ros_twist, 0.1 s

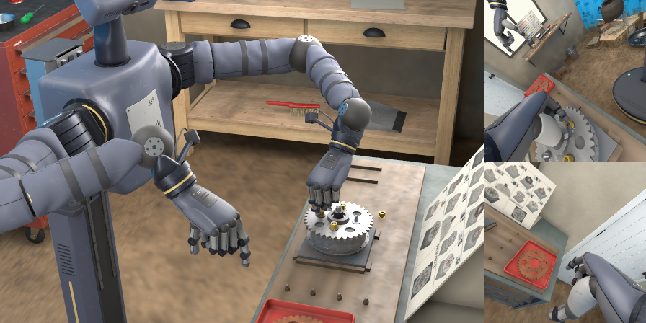R 460 -323 1102, 0 0 -100, 100 0 0, 56, tips 15 -1 125, 15 95 126, 6 44 74, -10 40 65, -22 39 59. L 507 76 969, 0 0 -100, 25 97 0, 1, tips 15 -35 124, 16 -58 126, 7 -45 63, -10 -43 56, -22 -42 51. Base. Camera 939 -1207 1826, -38 79 -48, 91 42 -4

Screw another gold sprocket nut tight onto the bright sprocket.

right_twist: {linear: {x: 0.000, y: 0.000, z: 0.000}, angular: {x: 0.00, y: 0.00, z: 0.00}}
right_gripper: {position: 0.056}
right_thumb: {thumb_x: 0.000, thumb_y: 0.000, thumb_z: 0.000}
right_index: {index_x: 0.000, index_y: 0.000, index_z: 0.000}
right_middle: {middle_x: 0.000, middle_y: 0.000, middle_z: 0.000}
right_ring: {ring_x: 0.000, ring_y: 0.000, ring_z: 0.000}
right_little: {little_x: 0.000, little_y: 0.000, little_z: 0.000}
left_twist: {linear: {x: 0.001, y: 0.002, z: 0.003}, angular: {x: -0.02, y: 0.01, z: -1.11}}
left_gripper: {position: 0.000}
left_thumb: {thumb_x: 0.000, thumb_y: 0.000, thumb_z: 0.000}
left_index: {index_x: 0.000, index_y: 0.000, index_z: 0.000}
left_middle: {middle_x: 0.000, middle_y: 0.000, middle_z: 0.000}
left_ring: {ring_x: 0.000, ring_y: 0.000, ring_z: 0.000}
left_little: {little_x: 0.000, little_y: 0.000, little_z: 0.000}
cmd_vel: {linear: {x: 0.000, y: 0.000}, angular: {z: 0.00}}
